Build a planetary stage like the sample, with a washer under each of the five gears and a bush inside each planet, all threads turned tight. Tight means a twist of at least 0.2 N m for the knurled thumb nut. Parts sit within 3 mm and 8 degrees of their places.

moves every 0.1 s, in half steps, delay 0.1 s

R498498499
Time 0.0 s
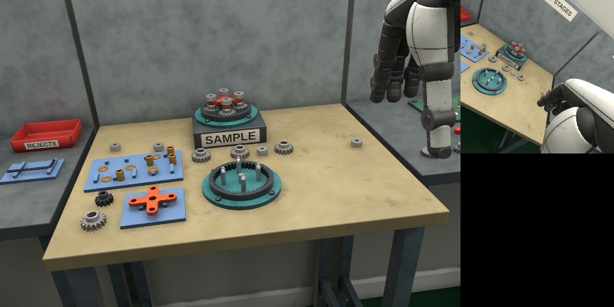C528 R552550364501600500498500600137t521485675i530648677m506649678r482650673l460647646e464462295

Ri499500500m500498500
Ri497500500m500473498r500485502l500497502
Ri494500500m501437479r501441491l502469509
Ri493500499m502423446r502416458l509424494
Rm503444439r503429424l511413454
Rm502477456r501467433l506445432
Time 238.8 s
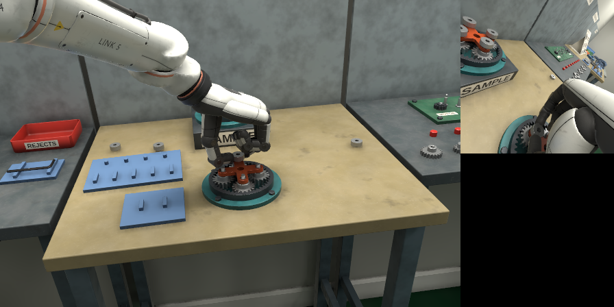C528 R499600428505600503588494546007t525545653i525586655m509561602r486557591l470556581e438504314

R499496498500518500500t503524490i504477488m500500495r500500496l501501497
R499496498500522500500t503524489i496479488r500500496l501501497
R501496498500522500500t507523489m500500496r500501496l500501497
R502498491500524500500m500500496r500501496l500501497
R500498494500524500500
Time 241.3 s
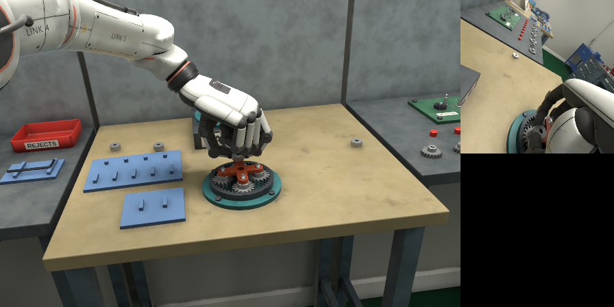C528 R499600429507600498598493483003t529550652i529583656m509564589r486561579l469559572e438514333

Rt502522490i502476487
hold
R499498498500500500500
Rt493517492i505476486
Rt492511496i505477485
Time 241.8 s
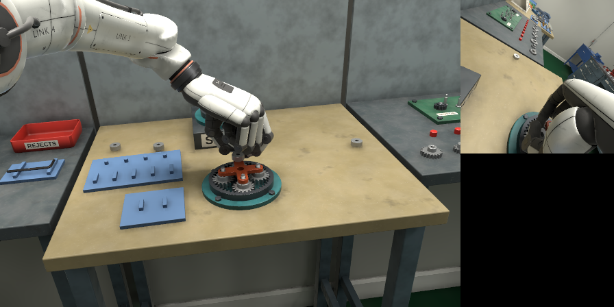C528 R500600430506600498598493483000t536564647i526579656m509564589r486561579l469559572e439515333

Rt492512496i505476485
Rt493513494i506475484
Ri506474483
Rt496511494i505475484r500501500
Rt494501499i503486490m500498504r500499502l501498503
Rt491485505i500504497m500499506r500497509l501498504
Rt490475508i498514499m500498513r500497508l500498508
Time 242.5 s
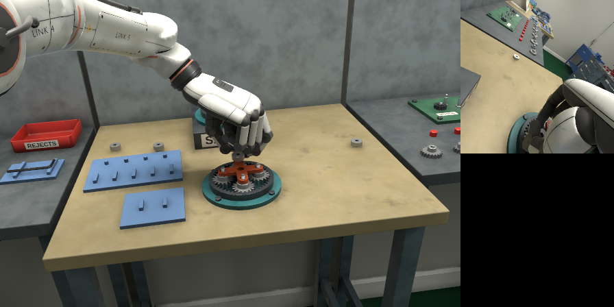C528 R500599430506600498598493483000t536565649i526578657m509563591r486560581l469558574e439515333

Rt490475508i498514499m500499508r500498511l500498506
Rt488474508i498511501m500500504l500499503
Rt490483503i499503500m499500503r500499504l501500502
Rt497497499m499500505r500500502l501500502
Rt501504498
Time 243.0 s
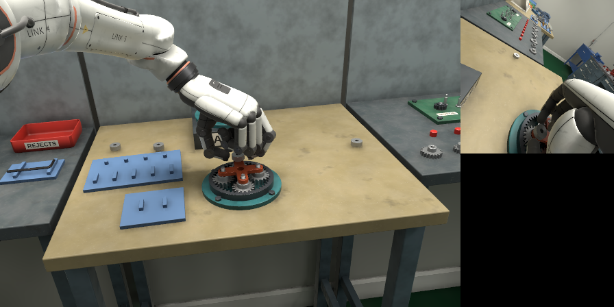C528 R498600429507600498598493483021t523536657i524593656m509562601r486557593l469556580e438515333

Rl500500503
R499498496500496500500
R500498494502484499500l501500502
R500496492502472501500
R499496490502466501500
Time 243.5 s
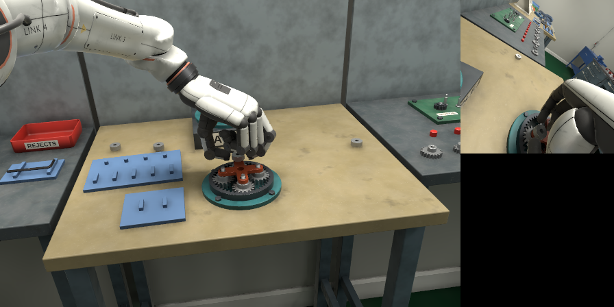C528 R499600429507600499599493488017t524540655i524593656m508561605r486557594l469556584e438513331

R500496494502466499500
R501498496500466500500
R501498496501466502500
R500496494502468501500
R500496494502466501500
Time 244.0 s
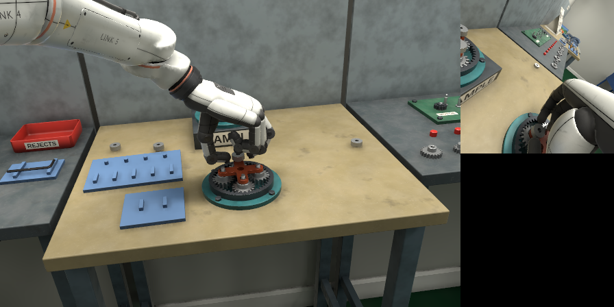C528 R499600428506600501598494521016t524540655i524593656m508561605r486557594l470556585e437507321

R501498496502466499500
R503498495502470499500
R501496496502484501500
hold
R499496498502500499500
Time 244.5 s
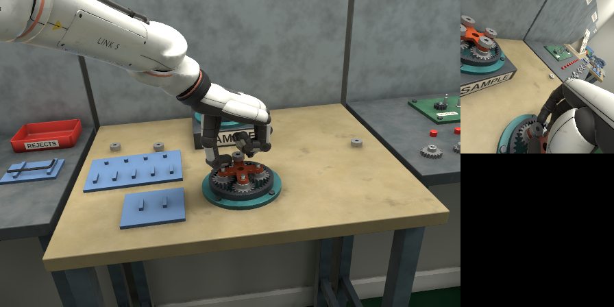C528 R499600427505600503589494546016t524540655i524593656m508561605r486557594l470556585e437504313

R499498498
hold
hold
R501500502
R499500504498500501500
R499500502
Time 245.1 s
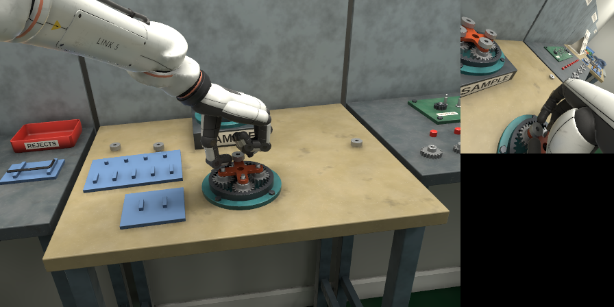C528 R499600428506600503589494546016t524540655i524593656m508561605r486557594l470556585e438504314

hold
hold
Rt500503500i500496500
Rt501504500i501495500
hold
Rt500503500i500495500
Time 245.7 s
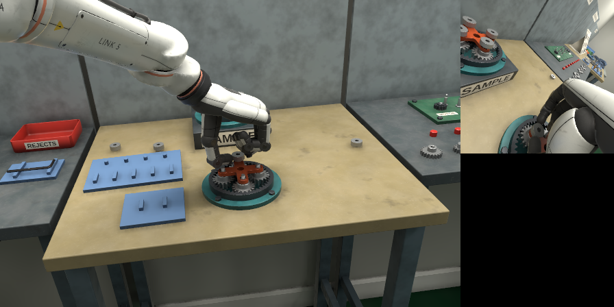C528 R499600428505600503589494546011t524543655i525590656m508561605r486557594l470556585e438504314

Rt500498500i500495500
Ri500495500
Rt500500499i500498499
Rt501512495i502489494m500501497r500500497l500500498
Rt502522491i504481489m501500495r500500496l500500496
R499498498t503525488i505477486r500500496l501500496
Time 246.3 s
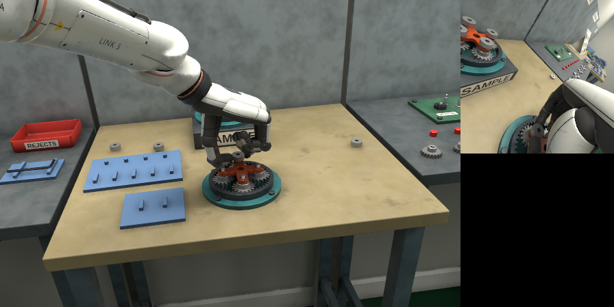C528 R499600428505600503589494546008t525545654i525586656m509562603r486557593l470556583e438504314

R499496498502502499500t503523489m500500495r500500496l501501496
R499496498502510499500t503524489i505476487m500500496r500500496l501501496
R499496498500520500500m500500496r500500496
R500496500500524500500m500500496r500501496l500501497
R499496498499524498500m500500496r500501496l500501497
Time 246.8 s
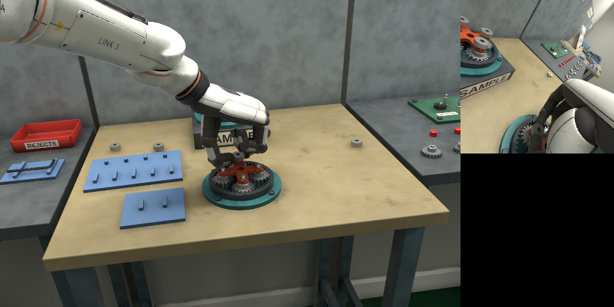C528 R499600428505600503593494537006t523546654i525585656m509562596r486557586l470557577e437505316

R499496498499522498500m500500496r499501496l500501497
R499498498498522501500m500501496r499501496l500501497
R499496498500524500500
R499498498500526500500
R499498498500524500500t508524488m500502499r500502499l500501499
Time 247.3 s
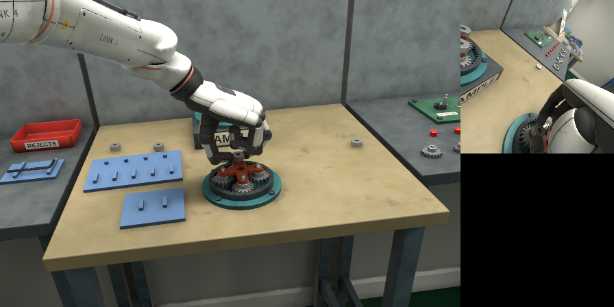C528 R499600428506600502599493516007t520546654i525585656m509563590r486558581l469559573e437508322

R499496496498522501500
R499496496500516500500
R499498496500512500500t510525488i505477487r499502499
R499496496500510500500
R499496496500510500500
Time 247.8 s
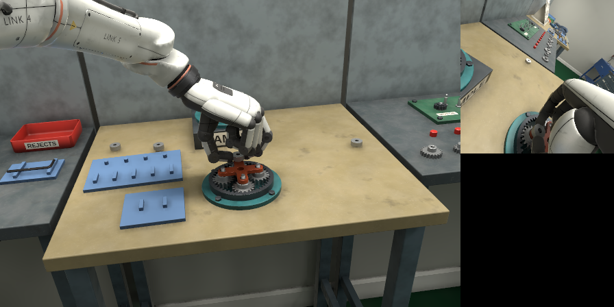C528 R499600428506600500600494501007t519546653i525585656m509564589r486560580l469560572e438510326

R499498498500498500500
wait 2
Rt511525488i505478488
hold
Rt508517493i503485493
Rt502504499i501496499
Rt500499500i500501500
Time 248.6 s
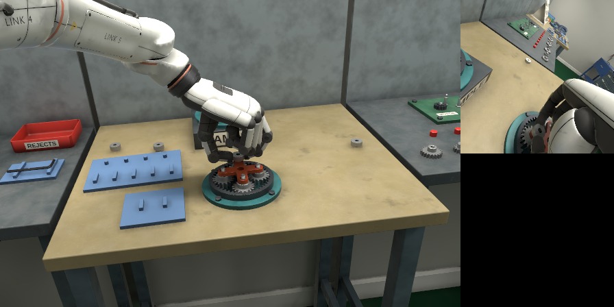C528 R499600428506600500600494502008t519546654i525585656m509564589r485561579l469560572e438510326

Rt500499500
Rt500498499i499501499
Ri500502499
Rt502493500i499508500m500499504r500499502l500499502
Rt504492501i499510500m500499508r501495505l501497507
Rt504495501m500499508r500497508l501498505
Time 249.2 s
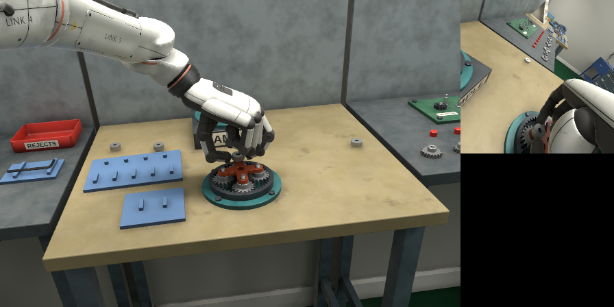C528 R499600428506600500600494501017t520540654i525592656m509564591r485560581l468559573e438510326

Rt503499501i500502501m500500509r500499505l501498507
R498492499i500499500m500499507r500500503l500500504
R494472502t501501500i500499500m500499506r500500503l500500502
R481460507500498500500m500499504r500500503l500500502
R450470522500494500500r500500503l501500502
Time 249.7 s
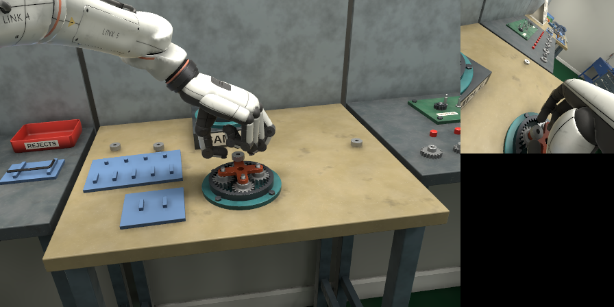C528 R498596429506600500600494501021t523537655i524596656m509562604r486557589l469557581e437510326

R421492536500492500500r500500503
R410506543501492502500r500500503l501499502
R408512544501490502500r500500503
R408512544501490502500
R408514542501490502500
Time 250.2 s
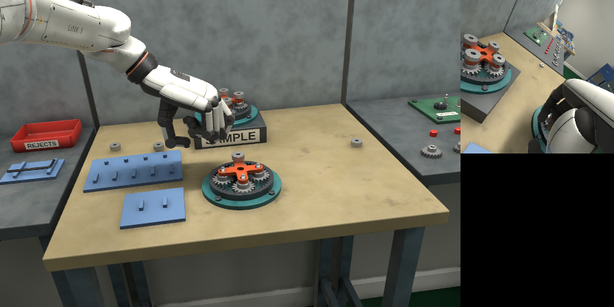C528 R476596440506600501599494509020t524537654i524596656m509562605r486557593l470556584e432512330

R406514545501490502500
R410514543501492502500
R408516544501490504500
R408516544501490504500
R410514543501490504500
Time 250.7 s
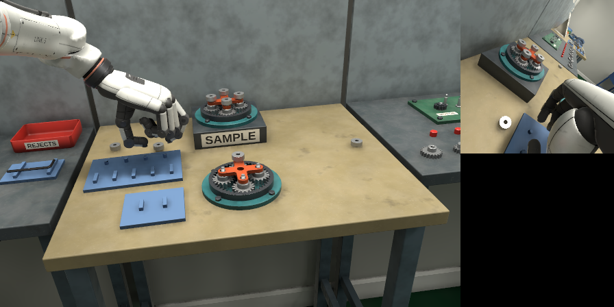C528 R450600452505600501598495518020t524537654i524596656m509562605r486557594l470556584e423518338

R412512543501490502500
R414512542501490502500
R419512539501492502500
R438510530501494504500
R456506520503494503500
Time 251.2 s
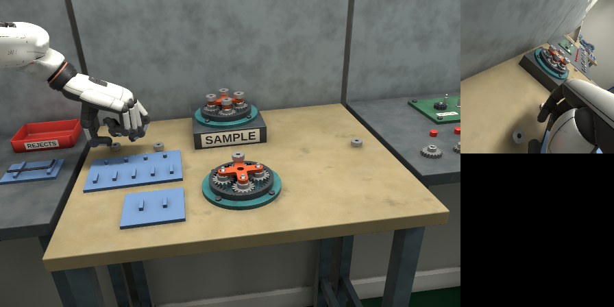C528 R426604464504600501597496526021t524537654i524596656m509562605r486557594l470556584e414529348

R482502509
R496498501
R502498499501500502500
hold
R503498497
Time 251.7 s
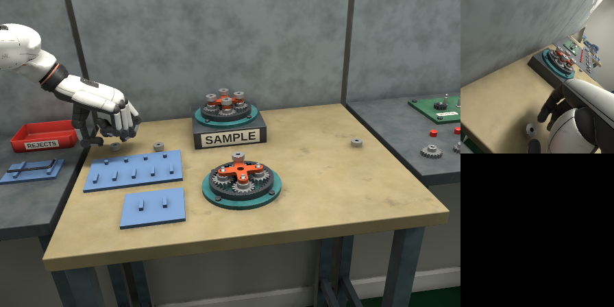C528 R422605466503600501596497527021t524537654i524596656m509562605r486557594l470556584e412532350

hold
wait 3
R502498499
hold
hold
hold
